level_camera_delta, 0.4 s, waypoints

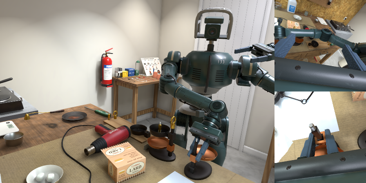R 229 406 658, -51 71 -48, -68 0 73, 23. L 506 52 954, -97 21 -13, -18 -26 95, 110. Base. Camera 1394, 1 25 97, 100 -5 0

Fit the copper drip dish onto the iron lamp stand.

R501522501500500500477 L500500500 B500500500
